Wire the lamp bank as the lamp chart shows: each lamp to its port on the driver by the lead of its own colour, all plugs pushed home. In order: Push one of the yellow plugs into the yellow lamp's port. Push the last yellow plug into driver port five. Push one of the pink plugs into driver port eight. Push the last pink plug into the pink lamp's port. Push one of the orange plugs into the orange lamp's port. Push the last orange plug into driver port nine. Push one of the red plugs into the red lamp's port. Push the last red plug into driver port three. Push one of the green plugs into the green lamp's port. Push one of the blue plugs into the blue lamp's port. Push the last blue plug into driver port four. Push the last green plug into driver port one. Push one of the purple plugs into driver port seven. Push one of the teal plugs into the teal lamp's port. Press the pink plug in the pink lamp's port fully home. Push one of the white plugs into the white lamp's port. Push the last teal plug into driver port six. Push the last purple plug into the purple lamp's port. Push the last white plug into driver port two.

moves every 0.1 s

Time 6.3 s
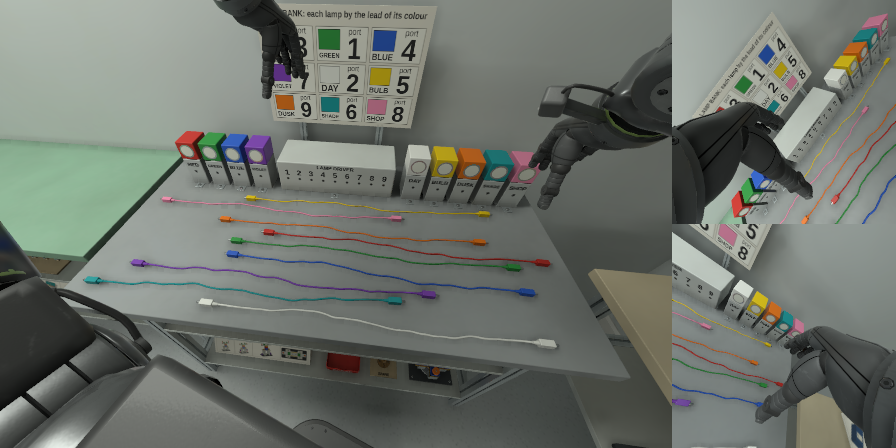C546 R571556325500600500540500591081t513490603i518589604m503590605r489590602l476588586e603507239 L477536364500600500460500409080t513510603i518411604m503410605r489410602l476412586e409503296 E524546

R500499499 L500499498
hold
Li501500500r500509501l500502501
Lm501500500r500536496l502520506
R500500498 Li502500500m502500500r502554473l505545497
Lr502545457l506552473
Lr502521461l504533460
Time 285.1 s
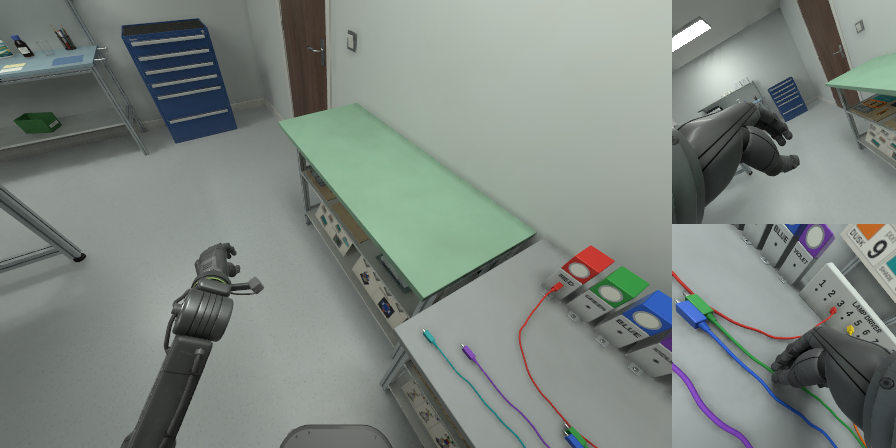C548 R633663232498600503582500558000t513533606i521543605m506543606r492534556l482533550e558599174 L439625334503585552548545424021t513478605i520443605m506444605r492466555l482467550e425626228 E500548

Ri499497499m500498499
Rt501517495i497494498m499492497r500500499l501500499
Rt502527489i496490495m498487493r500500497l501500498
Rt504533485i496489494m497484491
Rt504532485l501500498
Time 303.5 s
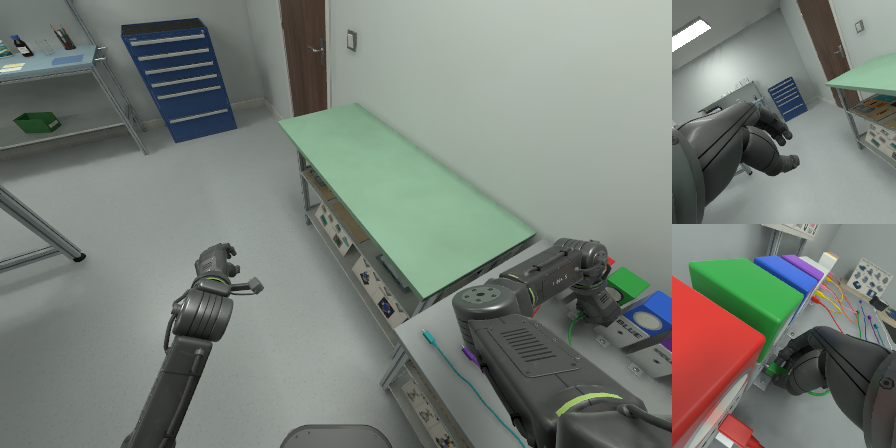C548 R650653316523596516555500417007t512530604i520551605m504550604r491536547l482535543e560605291 L439625334503585552548544424021t513478605i520443605m506444605r492466555l482467550e424626227 E500548

R501500502t506532482i497483492m500484491
R501500503t507538476i497479490m500481489
R503500504t507538475i497478489m500480489
R504500505m501481489
R506500505
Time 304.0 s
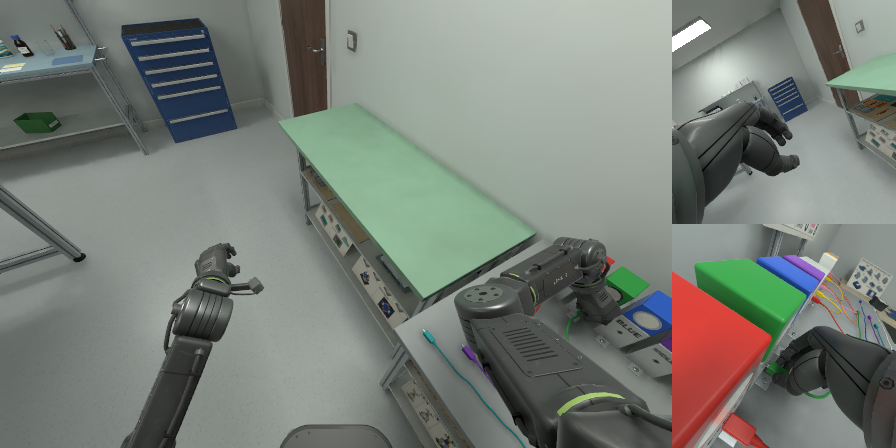C548 R650653317523596516555500416006t512531604i518551605m505550604r491536547l482535543e561604292 L439625334503585552548544424021t513478605i520443605m506444605r492466555l482467550e425626227 E500548

R506500505
R506500506
R506501506
R506501506
R505502504
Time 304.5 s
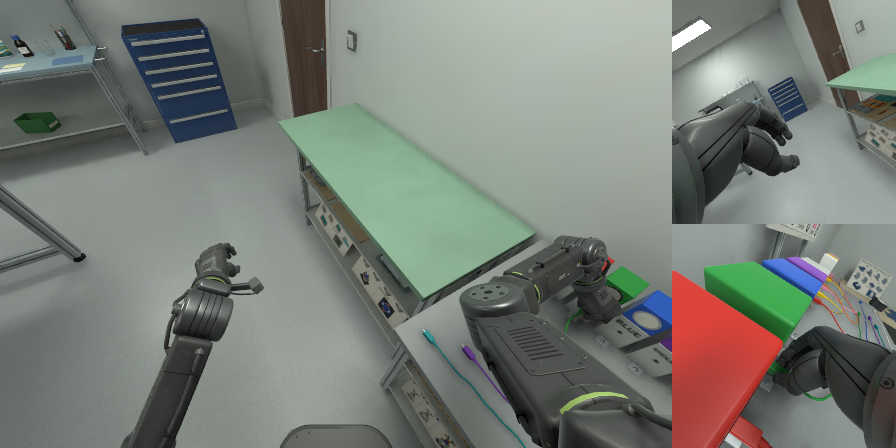C548 R651653318523596515555500416006t512532603i517551605m505550604r491536547l482535543e563604292 L439625334503585552548544424021t513478605i520443605m506444605r492466555l482467550e425626228 E500548

R504501503
R505501502
hold
R504501503
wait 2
R501500501t503521491i500488495m500489495
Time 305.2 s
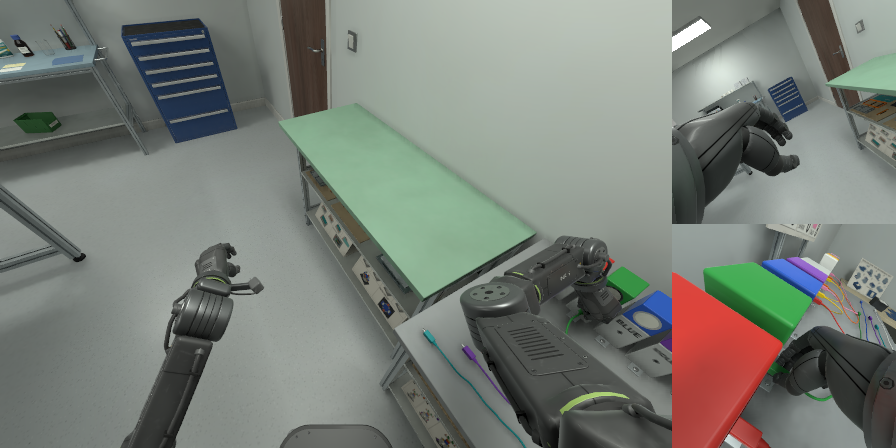C548 R652653318523596516555500416006t512532603i517551605m505550604r491536547l482535543e564604292 L439625334503585552548544424021t513478605i520443605m506444605r492466555l482467550e425626228 E500548

R499499499500500500500t499500500i500499500m500499500
R499499498t500499500i500501500m500501500
Rt500499500i499501500m500501500
Rt500499500i499502500m500502500
R498497498t500498500i500502500m500502500
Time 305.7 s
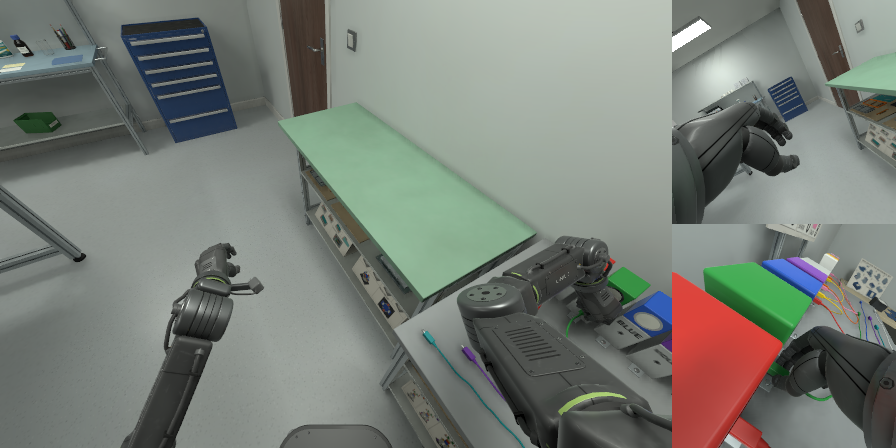C548 R651652317523596515555500416012t511529604i517554605m505552604r491536547l482535543e562604291 L439625334503585552548544424021t513478605i520443605m506444605r492466555l482467550e424626227 E500548

R494490496t500496500i500504500m500504500e491497505
R489482493i500502500m500502500e482496507
R479476487500502500500t501496500i501501500r500500502l500499501e473499504
R470474482499504501500t501497500i502499500r500498505l500498504e469507496
R465476479499506501500r500499503l500499503e469511491
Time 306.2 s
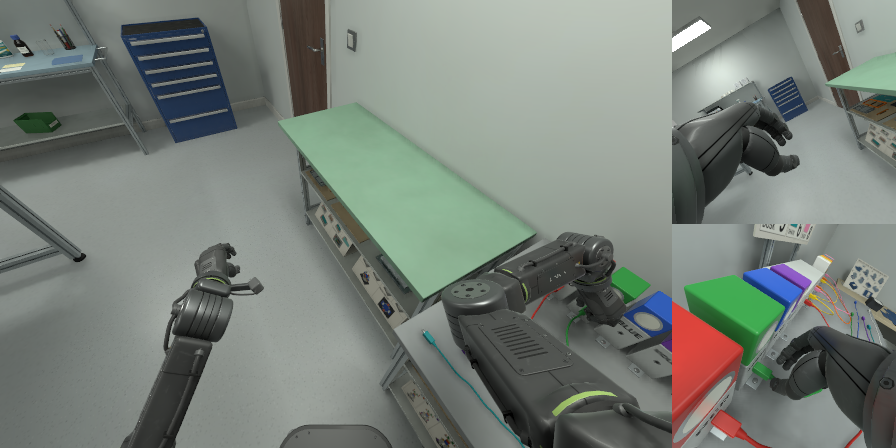C548 R645646314523596515554500416019t512524604i518556605m505555604r491536549l482534544e554604292 L439625333503585552548544424021t513478605i520443605m506444605r492466555l482467550e424626226 E500548

R466480480499506502500m500501501r500498505l501498503e470507494
R472486484499505501500i501500500r500499504l501499504e475501498
R480490489499504501500e481497502
R488494493e488497502
R493496495r500500501e493497502
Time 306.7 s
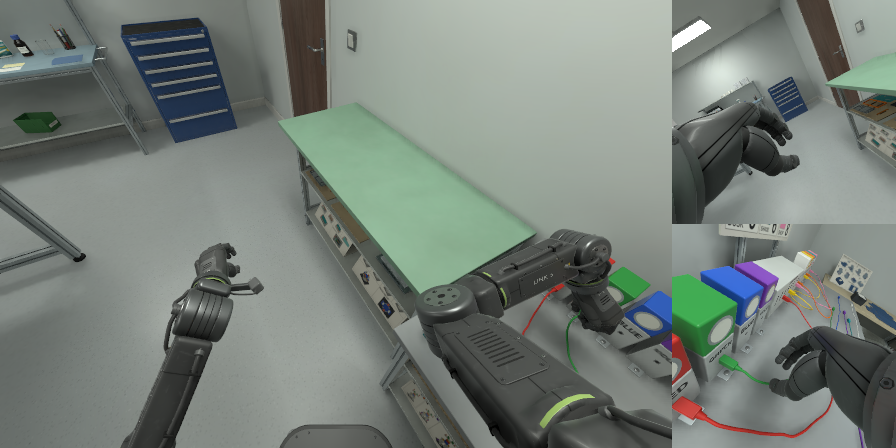C548 R635640308523596513548500412020t512523604i520556605m505556605r492534555l482532549e544605291 L439625334503585552548544424021t513478605i520443605m506444605r492466555l482467550e424626227 E500548

R496498496
hold
hold
hold
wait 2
R505500486499496499500e502512489
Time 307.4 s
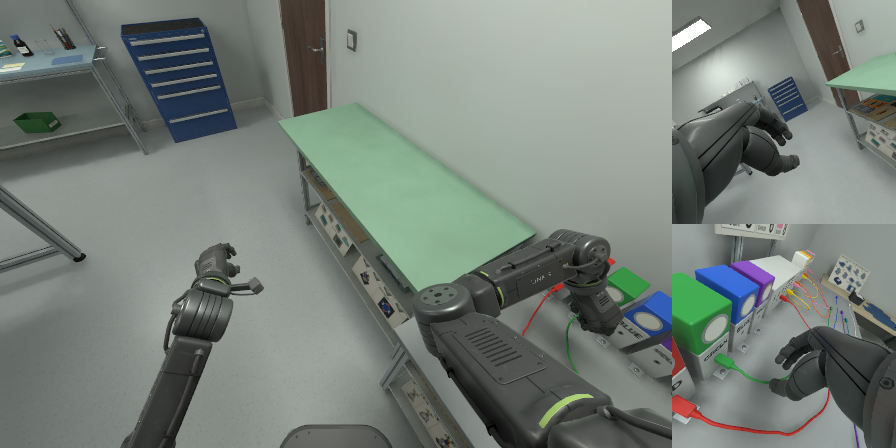C548 R634639307523597513548500412020t512523604i520556605m505556605r492534555l482533550e543605291 L439625333503585552548544424021t513478605i520443605m506444605r492466555l482467550e424626227 E500548

R511501470497490498500e503525475
R518501452495484496500e506539457
R522501441494480495500e511546441
R524501436494478494500e516547427
R523502437494476494500e519543416
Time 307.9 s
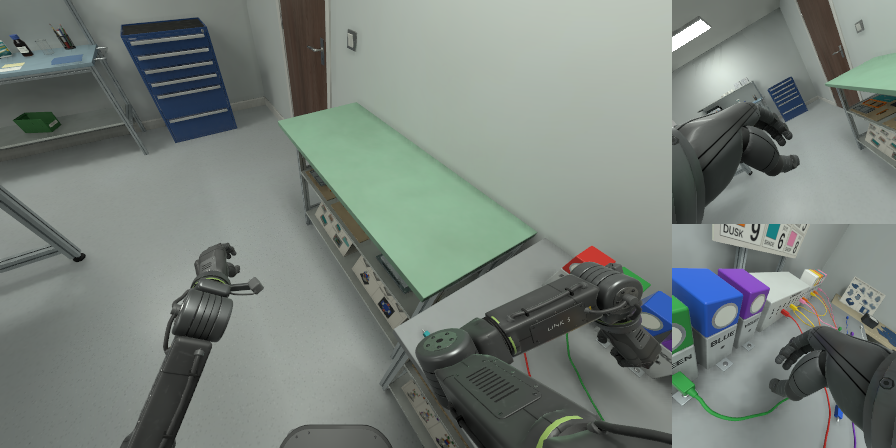C548 R641640289525596511565492424020t512523604i520556605m505556605r492534555l482533550e546619274 L439625333503585552548544424021t513478605i520443605m506444605r492466555l482467550e424626227 E500548

R522502442495475494500e521535411
R519502447496474495500e522526408
R517501453497474496500e520515411
R514501458498474497500e515506419
R511501464499475498500e511499425
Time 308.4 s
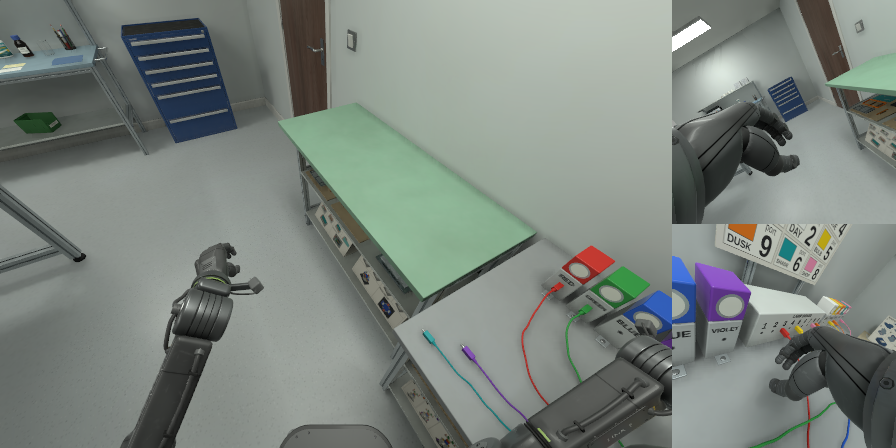C548 R649641269527595515587483453020t512523604i520556605m505556605r492534555l482533550e554630238 L439625334503585552548544424021t513478605i520443605m506444605r492466555l482467550e424626227 E500548

R507501468499475499500e508494430
R501501473500475500500e506490435
R496502477501474501500
R491503479501475503500
R485504481501475504500
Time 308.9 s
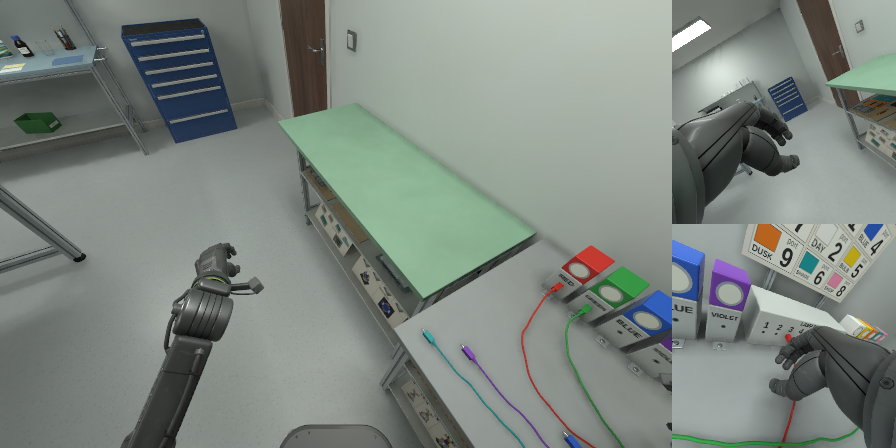C548 R649642258520595523598483487020t512523604i520556605m505556605r492534555l482533550e556626212 L439625334503585552548544424021t513478605i520443605m506444605r492466555l482467550e424626227 E500548

R478506482500475505500e496475443
R470508482500475506500e497465435
R462511481499475507500e498453428
R455514480499476508500e498445429
R451515480499477508500e498441437
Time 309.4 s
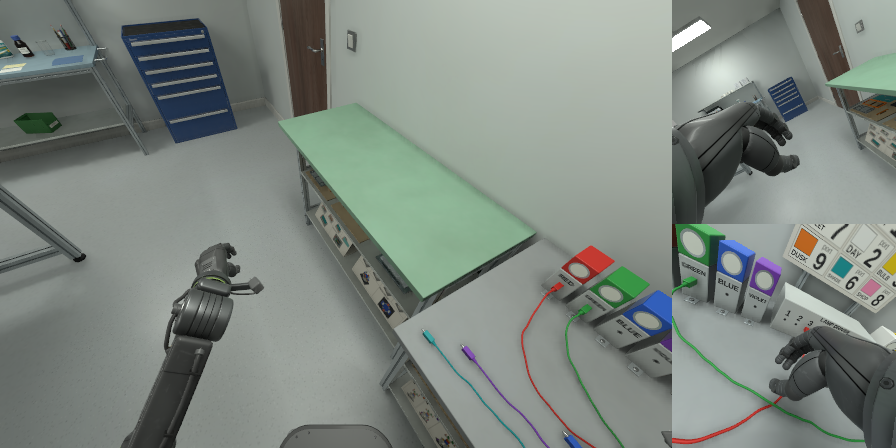C548 R636646251503597525597491523020t512523604i520556605m505556605r492534555l482533550e555611186 L439625334503585552548545424021t513478605i520443605m506444605r492466555l482467550e424626228 E500548

R451515481499478508500e497445449
R459513484499482507500e497456464
R469510488500487506500
R481506493500492504500
R488504496500495503500
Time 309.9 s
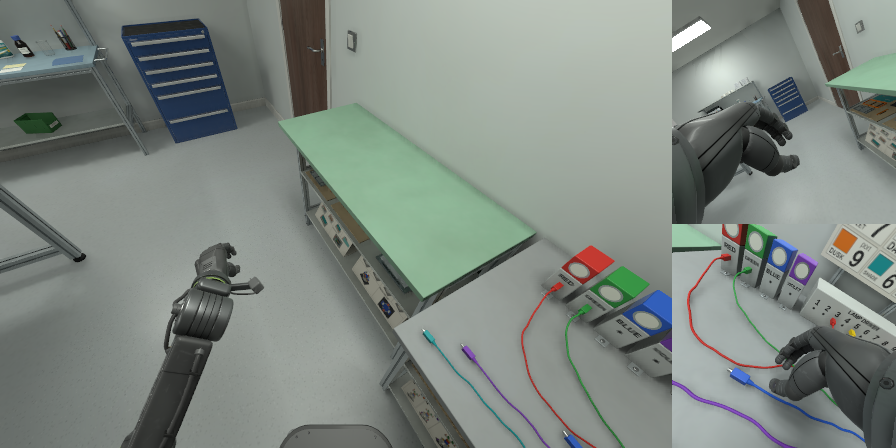C548 R620651245489597523589499546020t512523604i520556605m505556605r492534555l482533550e554594171 L439625334503585552548545424021t513478605i520443605m506444605r492466555l482467550e424626228 E500548

hold
hold
hold
hold
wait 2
R500500502
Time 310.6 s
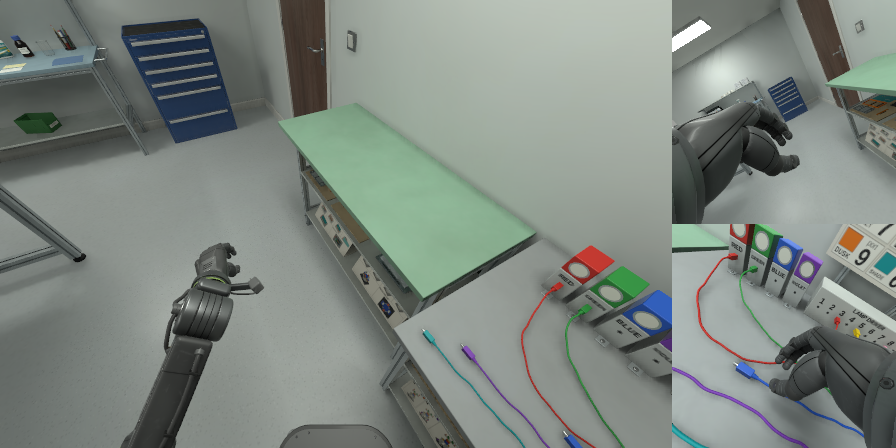C548 R618651245487597522588501548020t512523604i520556605m505556605r492534555l482533550e554593170 L439625334503585552548545424021t513478605i520443605m506444605r492466555l482467550e424626228 E500548

hold
hold
hold
hold
R496506508500502499500t501501500i500499500m500499500e499506504
R491513516500503499500t501509498i499495499m500495498r500500499l500500499e498513508
